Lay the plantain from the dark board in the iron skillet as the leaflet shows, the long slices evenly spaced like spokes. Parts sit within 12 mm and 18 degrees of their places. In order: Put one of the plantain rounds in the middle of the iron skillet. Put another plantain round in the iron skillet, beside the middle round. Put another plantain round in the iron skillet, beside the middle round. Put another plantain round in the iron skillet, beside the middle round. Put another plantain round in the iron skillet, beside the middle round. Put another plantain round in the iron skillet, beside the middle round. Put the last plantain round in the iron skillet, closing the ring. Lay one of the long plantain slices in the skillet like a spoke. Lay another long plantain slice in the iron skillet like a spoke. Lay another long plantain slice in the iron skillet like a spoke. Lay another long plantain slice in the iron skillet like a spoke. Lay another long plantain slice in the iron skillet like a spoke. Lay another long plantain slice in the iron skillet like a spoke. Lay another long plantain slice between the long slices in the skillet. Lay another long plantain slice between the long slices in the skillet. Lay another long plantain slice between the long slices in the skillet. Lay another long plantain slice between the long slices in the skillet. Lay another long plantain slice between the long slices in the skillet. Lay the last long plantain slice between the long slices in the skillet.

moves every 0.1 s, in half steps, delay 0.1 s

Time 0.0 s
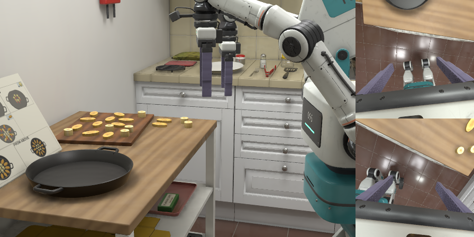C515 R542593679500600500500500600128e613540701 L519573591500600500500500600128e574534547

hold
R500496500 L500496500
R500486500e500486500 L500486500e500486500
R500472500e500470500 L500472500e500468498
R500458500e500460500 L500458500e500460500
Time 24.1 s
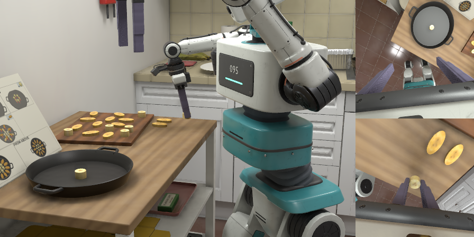C515 R507624723522597503491499600032e566552732 L470541572500600500463500593128e537502552

R452480405498510500500
R449492399498512500500
R447498399498512500500
R449502399498510500500e393520510
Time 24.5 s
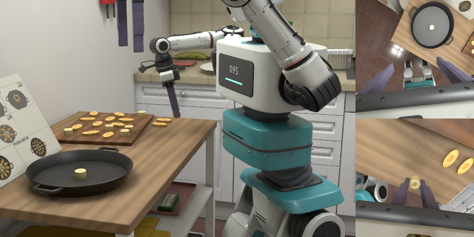C515 R496621702523597501499499600032e547553737 L470541572500600500463500593128e537502552

R449502401498510500500e391526504
R449500401498510502500
R447500401498512502500
R449500401498512500500
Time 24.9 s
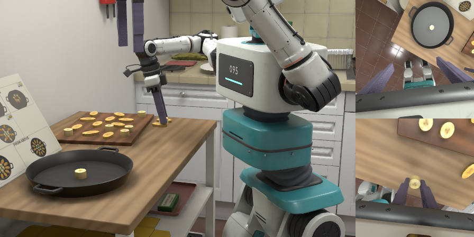C515 R485621680523597499507500600032e521559735 L470541572500600500463500593128e537502552

R449500401498510500500
R449500401500510502500
R449500401500510502500
R449500401498510502500
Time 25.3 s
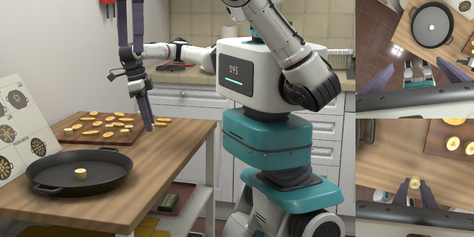C515 R473621658523597497515499599032e496566724 L470541572500600500463500593128e537502552

R449500401498512502500e416516430
R449500401500512502500
R447500403500510502500
R447500403498510502500
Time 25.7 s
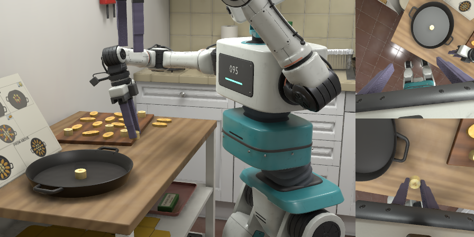C515 R464621639523597496522499597032e482568711 L470541572500600500463500593128e537502552

R447500401498510502500
R449500401500510502500
R449500403500512502500
R447500403498512502500
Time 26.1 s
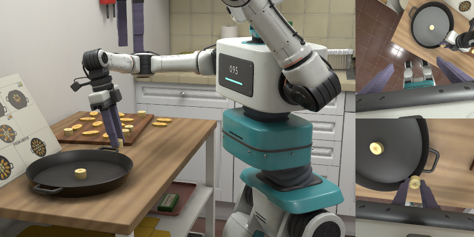C515 R451621614523597494531499595032e467571685 L470541572500600500463500593128e537502552

R447502403498510504500e475490405
R447504403498510504500e481488402
R448506407500510504500e489488401
R457516424500506502500
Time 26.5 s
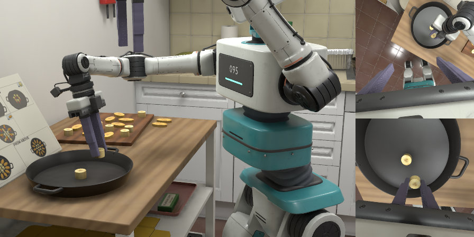C515 R441622596522597492538499593032e463569668 L470541572500600500463500593128e537502552

R467522445498504502500
R480518474
hold
hold
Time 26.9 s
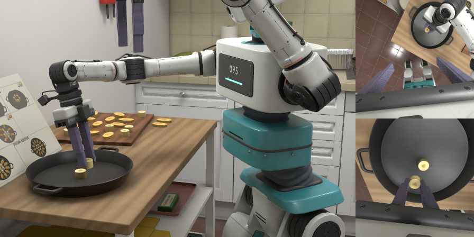C515 R436625585521597491540500592032e463569654 L470541572500600500463500593128e537502552

R498500502
hold
R500506500
R500532500
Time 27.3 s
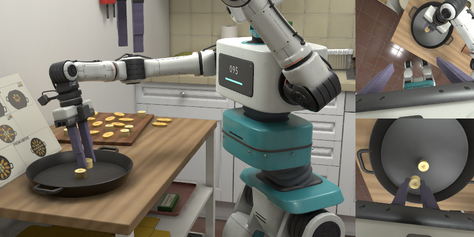C515 R435625586521597491540500592032e463569654 L470541572500600500463500593128e537502552

R500558500502500502500
R500554500
R500532500500500500510
R500514500498500500506
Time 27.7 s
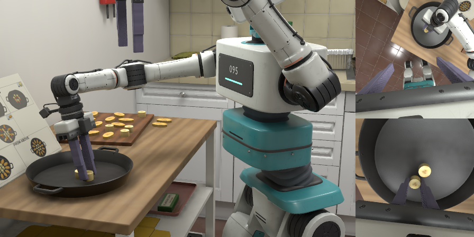C515 R436635586520598492540499592032e463573654 L470541572500600500463500593128e537502552

R500504500
hold
hold
hold
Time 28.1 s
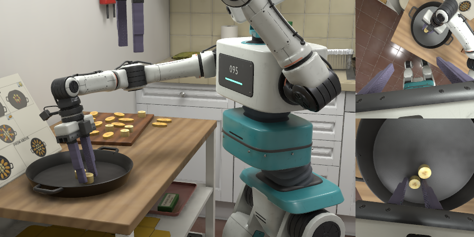C515 R436636586520597491540500592038e463574654 L470541572500600500463500593128e537502552

hold
hold
R500472502
R501444508502498500510
R507436535502492502500
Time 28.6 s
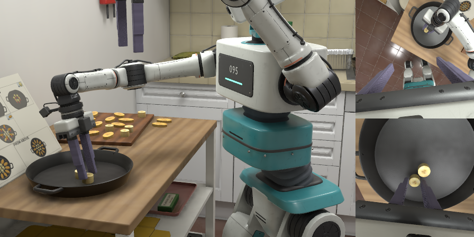C515 R436630586520598491540500592038e463572655 L470541572500600500463500593128e537502552

R512444565502486504500e496474564
R514462590502480504500e500482582
R515480602502476504500e508492591
R517494604502476504500e514498592
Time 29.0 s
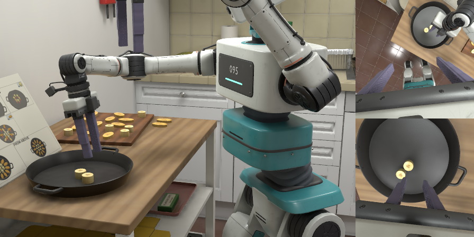C515 R438622601517598494529500596048e463568667 L470541572500600500463500593128e537502552

R516500606502476504500e522502592
R516502606502476502500e526500587
R516500606502476502500
R517500604502476504500
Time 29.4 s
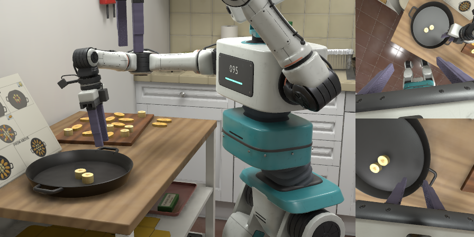C515 R441621624514599498511501599048e467568687 L470541572500600500463500593128e537502552

R517500604502476504500
R517500604502478504500
R517500604502478504500
R517500604502476504500
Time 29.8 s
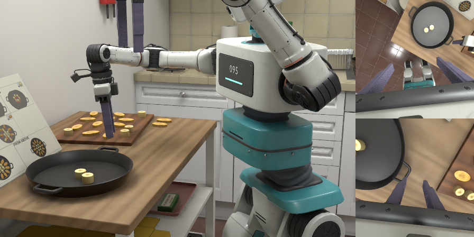C515 R445621647510600500493500600048e478567706 L470541572500600500463500593128e537502552

R515500602500476504500
R515498602499478506500
R515498602499478506500
R515500602500476504500
